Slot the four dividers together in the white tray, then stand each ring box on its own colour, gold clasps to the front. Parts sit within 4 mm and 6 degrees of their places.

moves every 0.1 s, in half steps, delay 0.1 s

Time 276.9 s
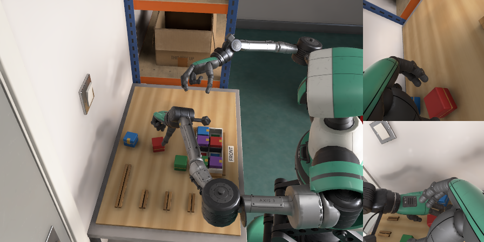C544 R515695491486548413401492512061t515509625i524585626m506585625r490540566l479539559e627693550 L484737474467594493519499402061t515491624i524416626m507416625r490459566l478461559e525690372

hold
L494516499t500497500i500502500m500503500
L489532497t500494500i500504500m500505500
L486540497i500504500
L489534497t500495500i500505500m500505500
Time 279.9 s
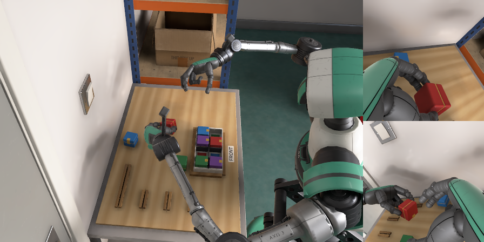C544 R515695491485548413401492512061t515509625i524585626m506585625r490540566l479539559e626694550 L488714461546543578588467466040t515482624i524428626m507427625r490458556l478458551e532704344

R447510432499500517500 L510482478519496404500
R438512421498500520500 L511482479519506404500e501522513
R439510423499500522500 L513484483517510412500
R452508440499502517500 L511488487513512433500
R470504462500502512500 L506490491510510459500
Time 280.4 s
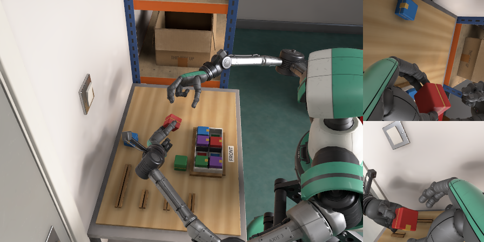C544 R502697474479544413403477511061t515509625i524585626m506585625r490540566l479539559e610706547 L491708456556484581537417458040t515482624i524428626m507427625r490458556l478458551e533710346

R488500484 L505494497505506481500
hold
hold
hold
R498504482501500502500i500498500m500497500
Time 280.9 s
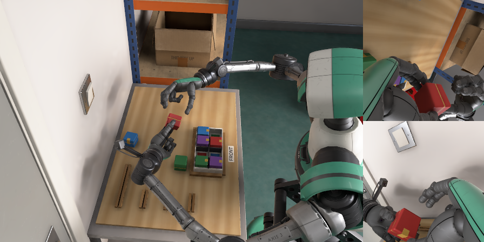C544 R498697469476543413405472512061t515509625i524585626m506585625r490540566l479539559e605709545 L492706455555469578519414453040t515482624i524428626m507427625r490458556l478458551e533712348

R494510464502498503500t500503500i500496500m500495500
R493512458m500495500
R492514467i500496500m500495500e481502493
R496508482t500503500i500495500m500495500
Rt500503500i500495500m500495500
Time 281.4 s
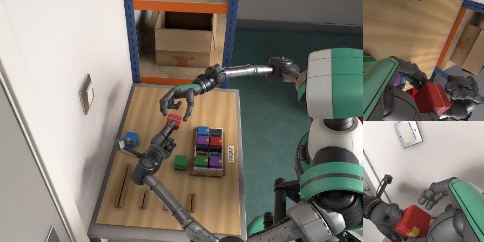C544 R496700462477543413405471511054t515511625i524581626m506579625r490540566l479539559e601710543 L492706455555470578519414453040t515482624i524428626m507427625r490458556l478458551e533712348

Rt500503500i500494500m500495500
Rt500504500i500494500m500495500
Rt500504500i500493500m500495500
Rt500505500i500493500m500500499
Rt500503499i500498499m500498499
